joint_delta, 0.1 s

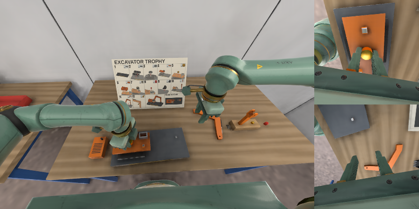R joints 106 51 -105 129 -119 97 -43, 372 -198 179, 0 0 -100, 100 0 0, 42. L joints 72 35 -87 132 107 -116 -151, 309 106 97, 0 0 -100, 97 -26 0, 25. Torso joints 344. Base. Camera 140 -5 555, 63 -3 -78, -5 -100 0

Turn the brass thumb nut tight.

R500499500500500500501500 L487501512501504486343475 B500500500
